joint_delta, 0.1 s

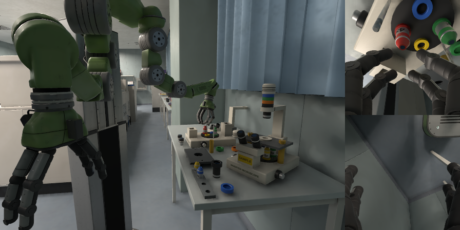R joints 59 -53 89 75 125 142 -24, 232 -445 1007, 0 0 -100, 0 100 0, 126, tips 18 -74 147, 18 74 147, -18 74 147, -18 -74 147. L joints 59 -4 56 47 107 164 -160, 274 513 937, -14 -29 -95, 90 -44 0, 33, tips 19 27 146, 18 -22 146, -18 -16 146, -18 17 146. Torso joints 819. Base. Camera 531 -648 1195, -38 91 -17, 93 38 -2

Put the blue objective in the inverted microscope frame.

R500499500500500500500500 L495471594435493509497499t500498500i500499500m500493500r500505500 B500500500
